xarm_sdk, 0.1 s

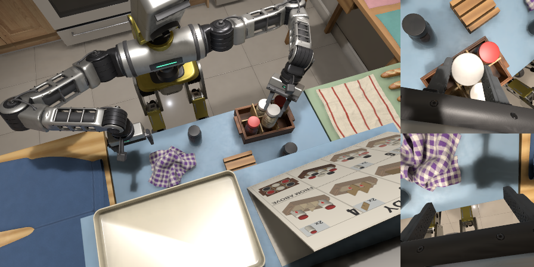R 327 -187 982, 0 0 -100, 0 -100 0, 110. L 348 329 997, 35 -38 -86, -74 -67 -1, 46. Base. Camera 713 -22 1849, -38 7 -92, 28 96 -4
right.set_servo_cartesian([326.7, -187.4, 981.5, -179.9, 0.0, -0.1])
right.set_gripper_position(850)
left.set_servo_cartesian([347.7, 329.4, 996.8, -179.6, -30.8, -48.2])
left.set_gripper_position(357)
base.move(0.0, 0.0, 0.0)

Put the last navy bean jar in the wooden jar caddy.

right.set_servo_cartesian([326.6, -187.5, 981.4, -180.0, 0.0, 0.0])
left.set_servo_cartesian([347.7, 329.4, 991.8, -179.5, -30.8, -48.3])
left.set_gripper_position(290)
